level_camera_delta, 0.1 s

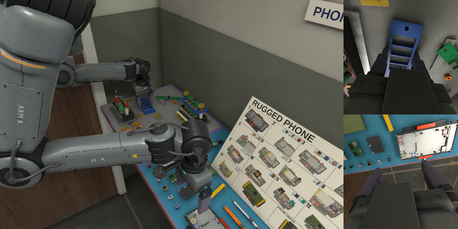R 46 571 389, 0 100 0, 51 0 -86, 94. L -149 683 996, 0 100 -1, 89 0 46, 55. Base. Camera 1497, -1 60 80, 100 2 0

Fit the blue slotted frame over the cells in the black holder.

R500500500 L499492501500500500494 B500500500
